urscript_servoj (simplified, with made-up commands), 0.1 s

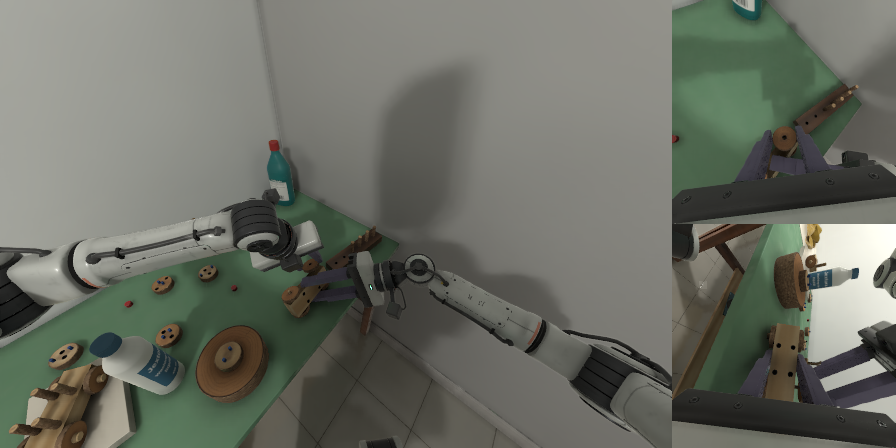R joints 28 35 -51 95 -78 43 -145, 450 24 763, 13 92 -37, 26 33 91, 43. L joints 72 29 -83 109 53 -76 -87, 503 27 806, 41 -22 -89, 14 -94 30, 43. Torso joints 282. Base. Head -6 43. Camera 152 -8 1257, 73 -7 -68, -10 -100 0
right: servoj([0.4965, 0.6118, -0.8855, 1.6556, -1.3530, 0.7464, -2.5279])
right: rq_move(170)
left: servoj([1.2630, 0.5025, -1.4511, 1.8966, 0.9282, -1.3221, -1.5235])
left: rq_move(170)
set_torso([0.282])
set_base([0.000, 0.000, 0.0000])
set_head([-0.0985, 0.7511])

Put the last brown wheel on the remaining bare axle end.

right: servoj([0.4988, 0.6120, -0.8883, 1.6561, -1.3587, 0.7459, -2.5235])
right: rq_move(190)
left: servoj([1.2535, 0.4988, -1.4576, 1.8980, 0.9144, -1.3177, -1.5153])
left: rq_move(189)
set_base([0.000, 0.000, 0.0002])
